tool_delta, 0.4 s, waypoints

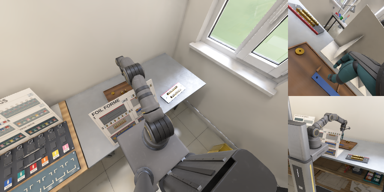R -94 669 518, 0 100 0, 57 0 -82, 13, tips 13 22 104, 13 58 105, 5 37 62. Base. Head -34 58. Camera 766, 0 84 54, 100 0 0

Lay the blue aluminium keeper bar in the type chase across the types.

R440491527500500500501t500500500i500500501m500500500 B500500500
